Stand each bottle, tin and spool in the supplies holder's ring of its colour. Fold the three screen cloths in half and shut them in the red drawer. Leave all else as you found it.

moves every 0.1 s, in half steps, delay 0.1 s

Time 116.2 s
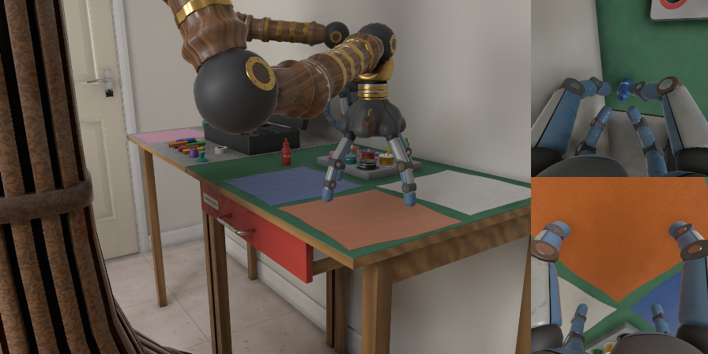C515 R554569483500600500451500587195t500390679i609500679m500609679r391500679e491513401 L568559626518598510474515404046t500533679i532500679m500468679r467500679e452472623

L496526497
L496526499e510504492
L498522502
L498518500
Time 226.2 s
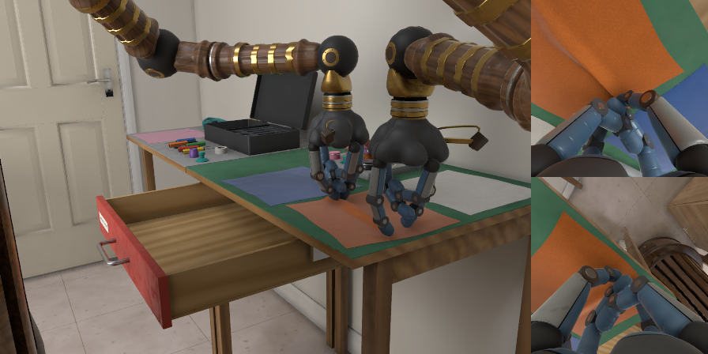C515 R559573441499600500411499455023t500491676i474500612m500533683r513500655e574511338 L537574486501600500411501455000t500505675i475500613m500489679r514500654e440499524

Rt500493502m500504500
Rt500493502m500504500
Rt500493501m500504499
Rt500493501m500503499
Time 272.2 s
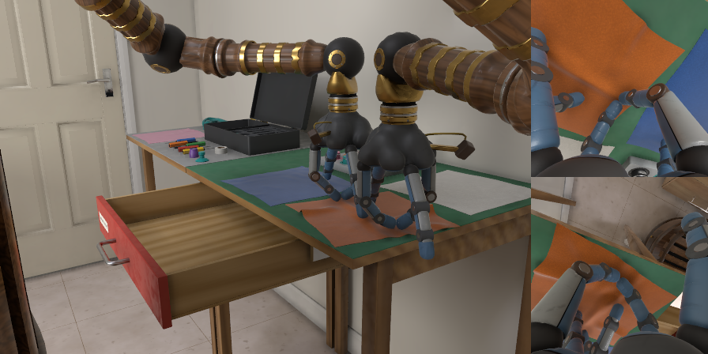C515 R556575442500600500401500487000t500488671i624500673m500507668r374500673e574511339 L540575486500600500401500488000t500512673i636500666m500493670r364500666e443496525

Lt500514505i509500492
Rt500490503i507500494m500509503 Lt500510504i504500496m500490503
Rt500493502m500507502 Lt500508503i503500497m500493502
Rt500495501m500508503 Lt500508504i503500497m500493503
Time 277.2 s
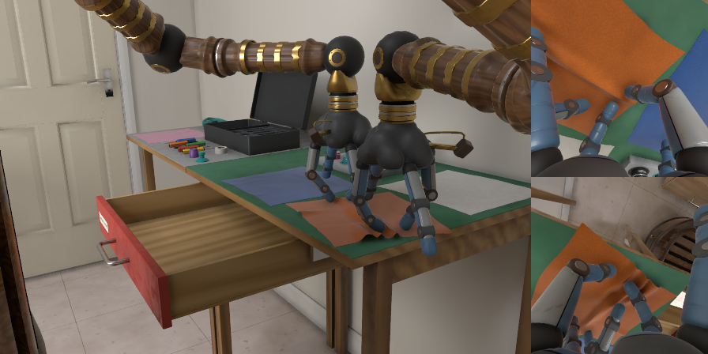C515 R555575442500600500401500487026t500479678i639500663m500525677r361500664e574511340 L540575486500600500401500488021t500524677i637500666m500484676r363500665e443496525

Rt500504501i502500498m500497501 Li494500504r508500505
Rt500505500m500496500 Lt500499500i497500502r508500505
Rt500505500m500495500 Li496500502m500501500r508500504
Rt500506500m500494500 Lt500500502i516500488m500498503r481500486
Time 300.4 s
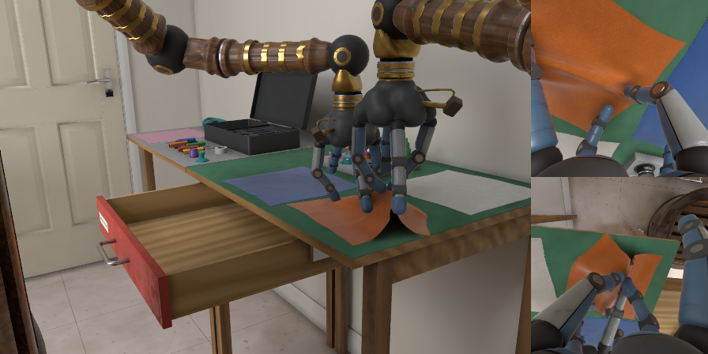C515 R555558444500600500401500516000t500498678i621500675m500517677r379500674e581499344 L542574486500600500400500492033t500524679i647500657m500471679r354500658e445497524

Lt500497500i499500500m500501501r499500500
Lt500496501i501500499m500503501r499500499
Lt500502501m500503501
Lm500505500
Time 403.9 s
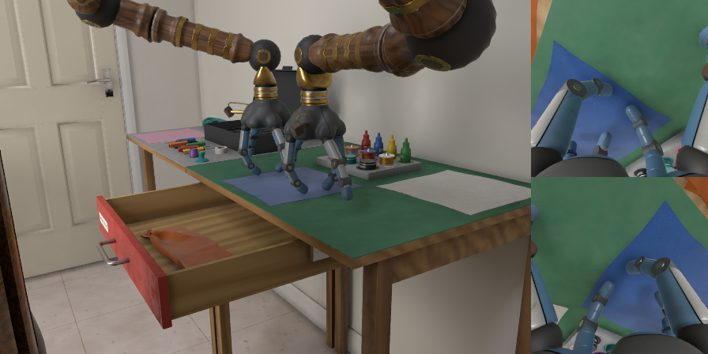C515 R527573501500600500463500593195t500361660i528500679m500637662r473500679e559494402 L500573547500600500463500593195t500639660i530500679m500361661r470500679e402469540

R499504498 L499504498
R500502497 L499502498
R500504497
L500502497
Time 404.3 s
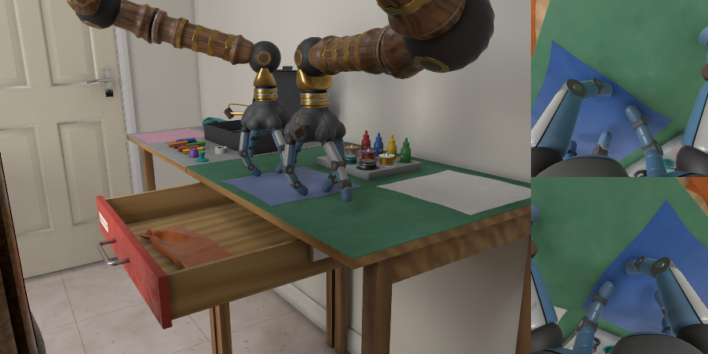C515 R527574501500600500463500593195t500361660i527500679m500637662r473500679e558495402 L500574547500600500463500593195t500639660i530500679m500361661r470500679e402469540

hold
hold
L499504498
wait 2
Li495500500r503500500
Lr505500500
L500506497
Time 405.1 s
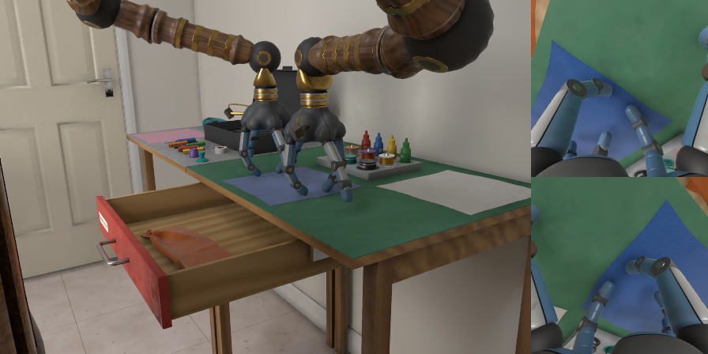C515 R527574501500600500463500593195t500361660i528500679m500637662r473500679e558495402 L500574547500600500463500593195t500639660i530500679m500361661r470500679e402469540

L500506497i495501500
hold
Li495502500
Li495502500r502500500
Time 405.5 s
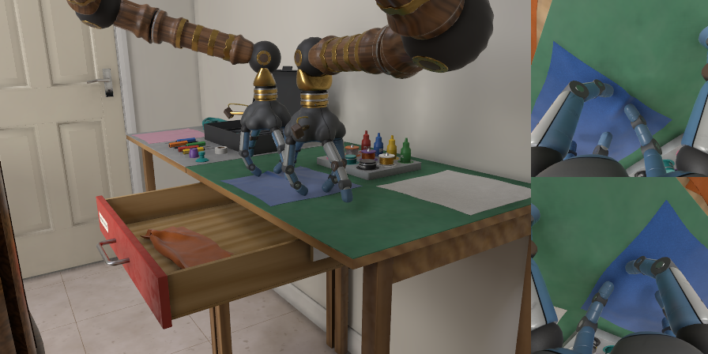C515 R527574501500600500463500593195t500361660i527500679m500637662r472500679e558495402 L500574546499600500463500593195t500639660i527500679m500361661r474500679e402469540

Li495502500r502500500
Li495502500
hold
Li495503500
hold
Ri495500500r505500500 Li495503500
hold
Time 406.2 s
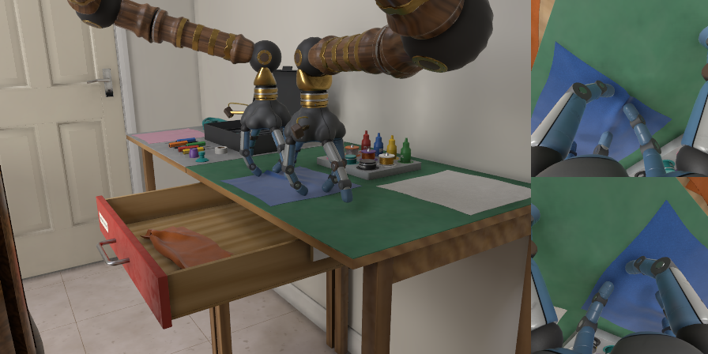C515 R527574501500600500463500593195t500361660i527500679m500637662r472500679e558495402 L500574546498600500463500593195t500639660i525500681m500361661r476500679e403469540

Ri495500500 Li495503500
Ri495500500r505500500
Ri495500500r505500500
Ri495500500
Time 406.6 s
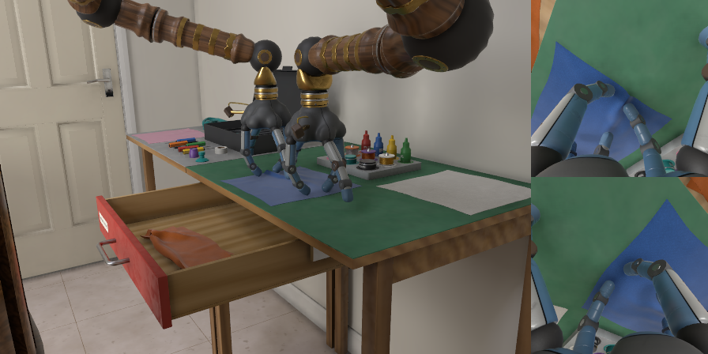C515 R527574502501600500464500593195t500361660i522500679m500637662r475500680e558495402 L500574546498600499463500593195t500639660i525500682m500361661r476500679e403469540

Ri495500500r505500500
Ri495500500r505500500
Ri495500499r505500500
Ri494500498r505500500
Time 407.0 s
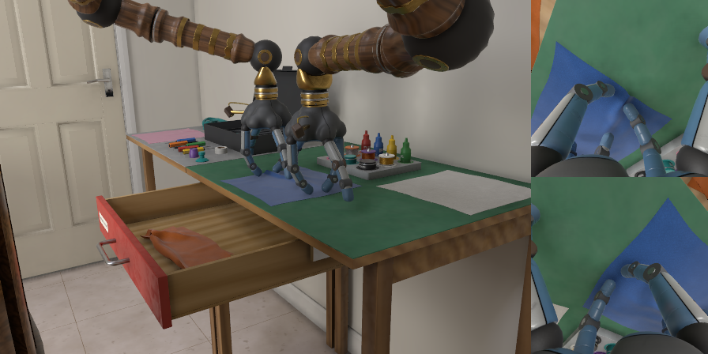C515 R527574502501600501464500593195t500361660i516500680m500637662r477500681e558494402 L500574546498600499463500593195t500639660i525500682m500361661r476500679e403469540

Ri493500498r506500499
Ri493500498r505500500
Ri493500498r505501500
Rr505501499
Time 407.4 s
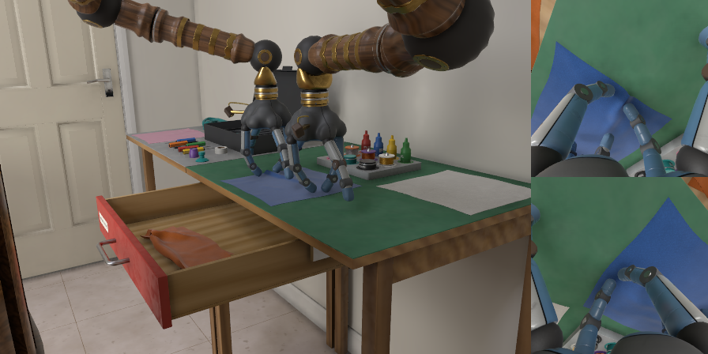C515 R528574502501600501464500593195t500361660i509500677m500637662r478500682e558494402 L500574546498600499463500593195t500639660i525500682m500361661r476500679e403469540

Rr507501498
Ri499500499r507501498
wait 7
R492508494 L503508500
R491506492 L503506500
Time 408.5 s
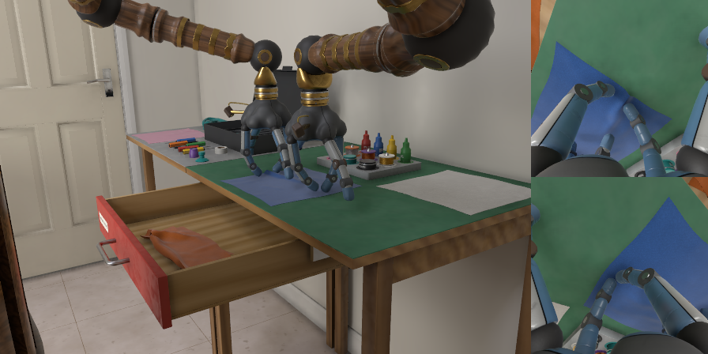C515 R528574502502600501464500593195t500361660i505500676m500637662r479500683e559494402 L500574546498600499463500593195t500639660i525500682m500361661r476500679e403469540

R489504493 L503504500
R491502495 L503502500
R493500495 L503500500
R496496495 L502498499i495502499
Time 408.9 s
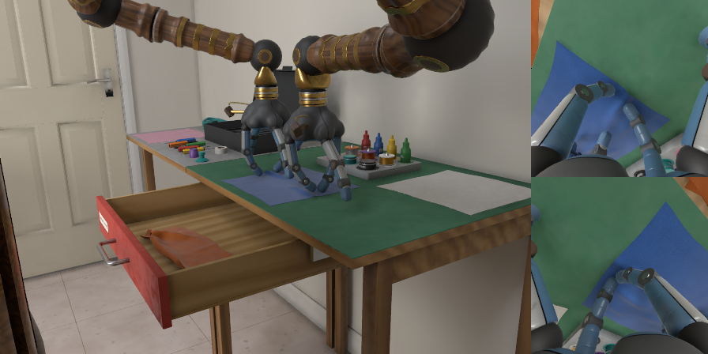C515 R526574501501600500463500593195t500361660i505500676m500637662r483500682e558495402 L500573547499600499463500593195t500639660i524501682m500361661r476500679e403469540

Li496502500
hold
Li498501500
Li498501499
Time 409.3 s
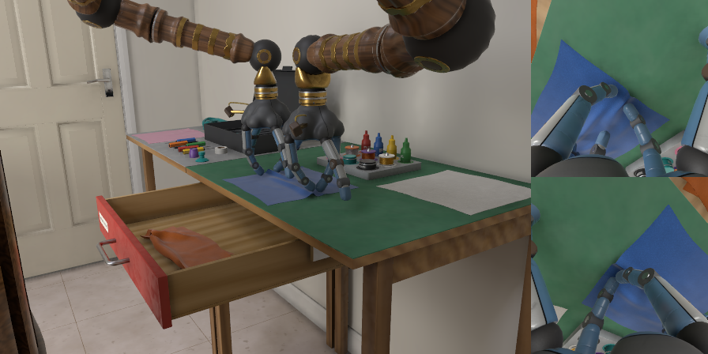C515 R526573501500600500463500593195t500361660i505500676m500637662r485501681e559495402 L501573547500600500463500593195t500639660i520503682m500361661r476500679e402469540

Ri505500501r495500501
hold
Ri505500501r495499500
Ri505500501r495499500
Ri505500501r495499500
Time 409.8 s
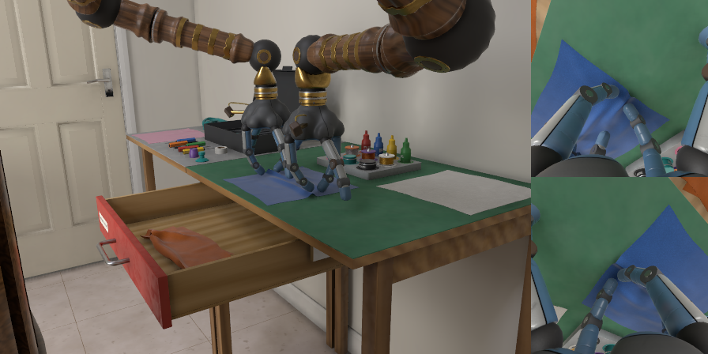C515 R526573501500600500463500593195t500361660i509500676m500637662r480501681e559495402 L501573547500600500463500593195t500639660i519504681m500361661r476500679e402469540

Ri505500501r495500500
Ri505500500r495500500
Ri505500500r495500500
Ri505500500r495500500
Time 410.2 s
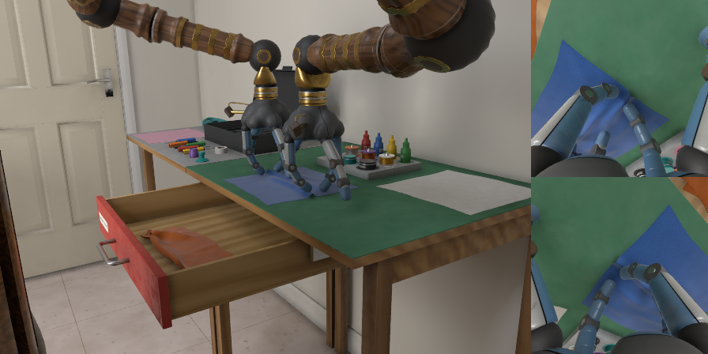C515 R526573501500600500463500593195t500361660i515500677m500637662r475500681e559495402 L501573547500600500463500593195t500639660i519504681m500361661r476500679e402469540

Ri505500500r495500500
Ri505500500r495500500
Ri506500500r495500500
Ri507500501r497500499
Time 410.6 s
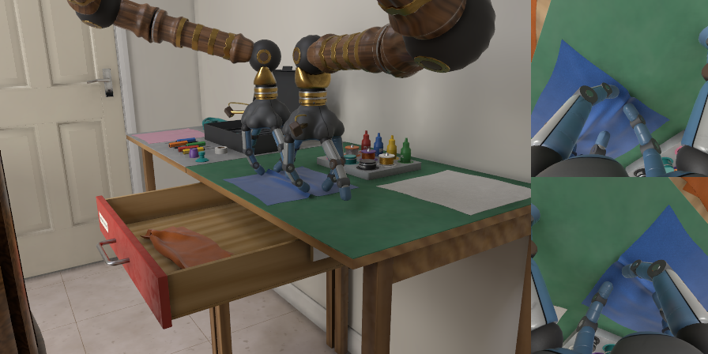C515 R526573501500600500463500593195t500361660i519500676m500637662r470500681e559495402 L501573547500600500463500593195t500639660i519504681m500361661r476500679e402469540

Ri508500502r499500498
Ri509500503r501500498
hold
hold
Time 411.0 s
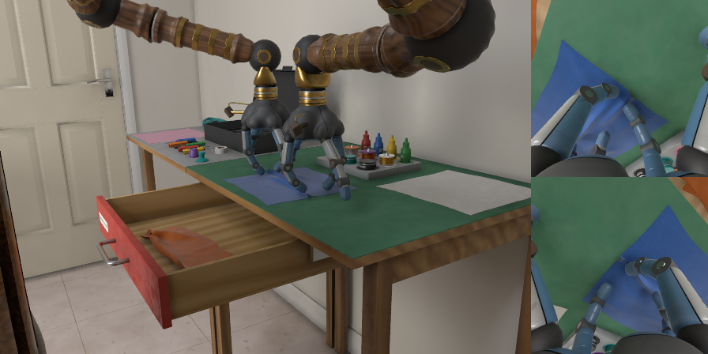C515 R526573501500600500463500593195t500361660i526501677m500637662r467500679e559494402 L501573547500600500463500593195t500639660i519504681m500361661r476500679e402469540

Ri502500501 Li505497500r495500500
hold
Li505497500r495500500
Li505499500r495500500
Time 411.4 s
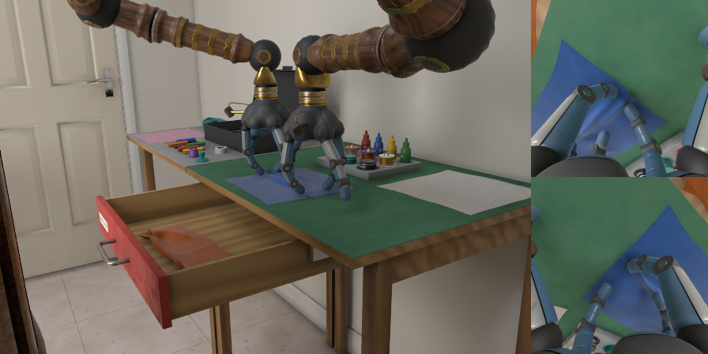C515 R526573501500600500463500593195t500361660i532500679m500637662r468500679e559495402 L501573547500600500463500593195t500639660i522501681m500361661r473500679e402469540

Li505499500
Li505500500r497500500
Li505500500
Li505500500
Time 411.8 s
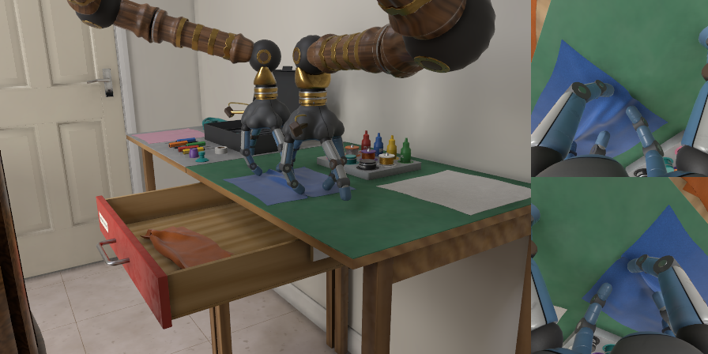C515 R526573501500600500463500593195t500361660i532500679m500637662r468500679e559495402 L501573547500600500463500593195t500639660i527500681m500361661r469500679e402469540

Li505500500
Li504500499
Li502500499
Li500500498
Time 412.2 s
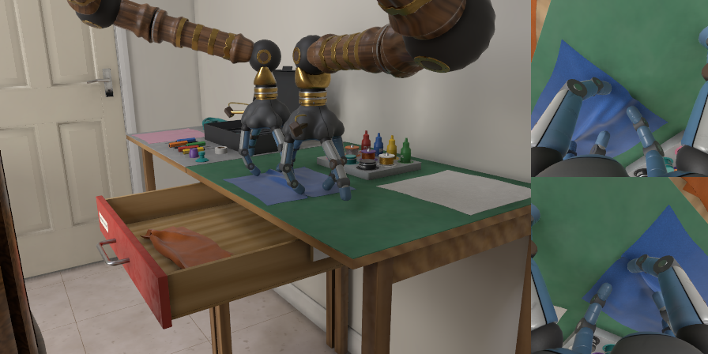C515 R526573501500600500463500593195t500361660i532500679m500637662r468500679e559495402 L501573547500600500463500593195t500639660i533500681m500361661r468500679e402469540

hold
R500498497
L499498496
R502498499
L497498497
R502498499 L496498495
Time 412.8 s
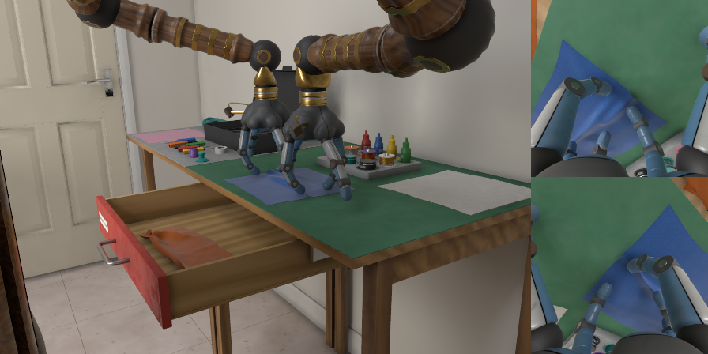C515 R526573501500600500463500593195t500361660i532500679m500637662r468500679e559494402 L501574547500600500463500593195t500639660i532500679m500361661r468500679e402469540

R503500497
hold
hold
R502498499 L499498496
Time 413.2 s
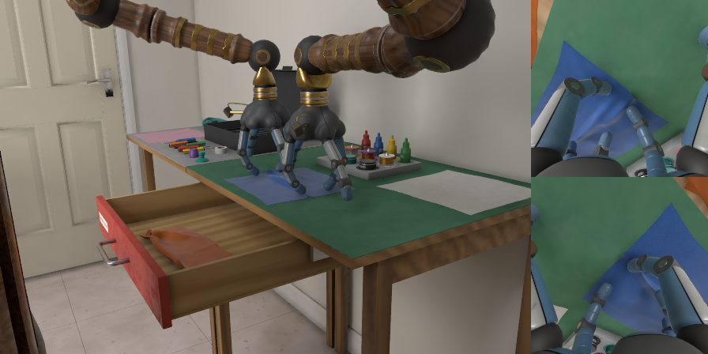C515 R527574501500600500463500593195t500361660i532500679m500637662r468500679e559495402 L500574546500600500463500593195t500639660i532500679m500361661r468500679e401469540

hold
hold
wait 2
R499492496 L499492498
R499488496 L499488498
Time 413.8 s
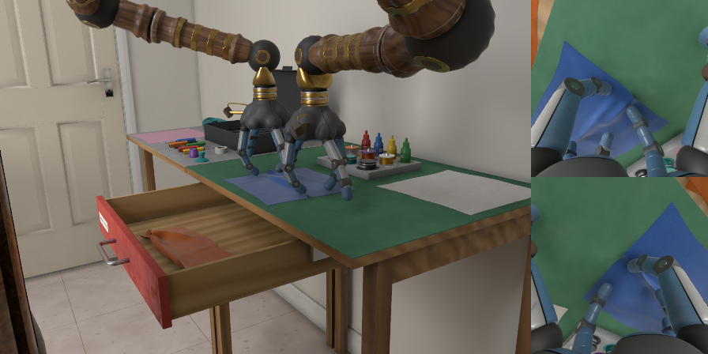C515 R527573501500600500463500593195t500361660i532500679m500637662r468500679e559494402 L500574546500600500463500593195t500639660i532500679m500361661r468500679e401469540

R499484498 L500486497
R499484498 L500486497
R499484496 L500486497
R499488496 L500486497
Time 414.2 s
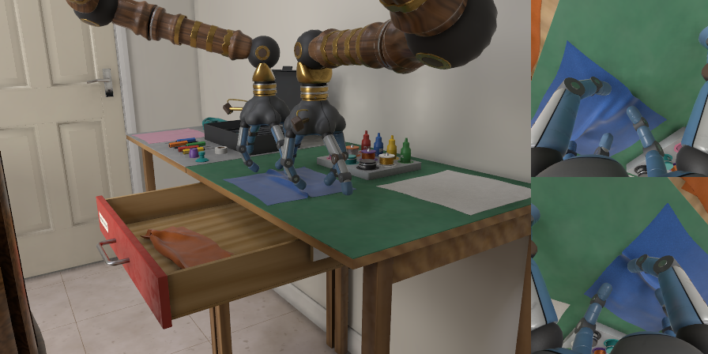C515 R527570501500600500463500593195t500361660i532500679m500637662r468500679e559493402 L500571546500600500463500593195t500639660i532500679m500361661r468500679e401468540

R499492496
hold
hold
Ri495500500r505500500
hold
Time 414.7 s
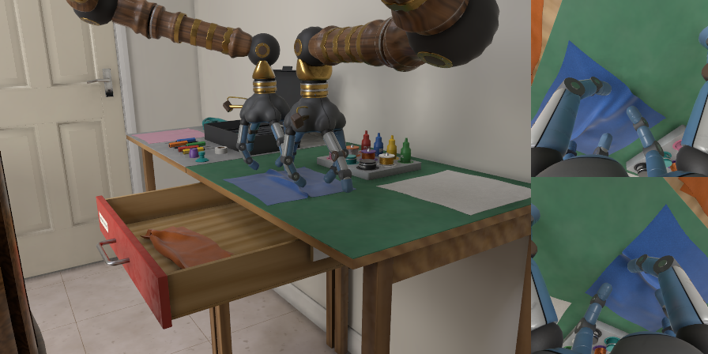C515 R527569501500600500463500593195t500361660i532500679m500637662r468500679e560493402 L500570546500600500463500593195t500639660i532500679m500361661r468500679e401467540

Ri495500500r505500500
Ri494500500r505500500
Rr505500500
Rr505500500
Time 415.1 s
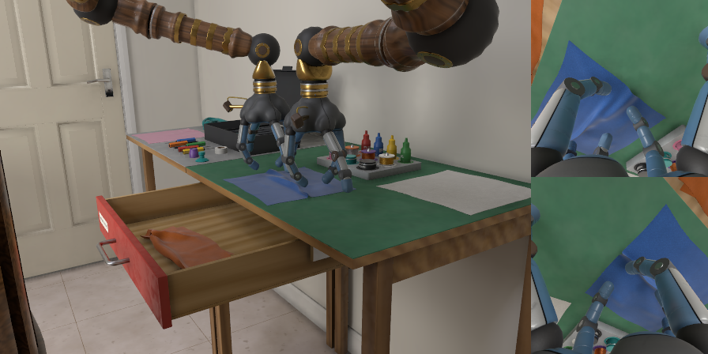C515 R527569501500600500463500593195t500361660i526500680m500637662r473500679e560493402 L500570546500600500463500593195t500639660i532500679m500361661r468500679e401467540

Rr503500500
hold
hold
R497498497500502500500 L500498497500502500500
R496498495500504500500 L500498497500504500500
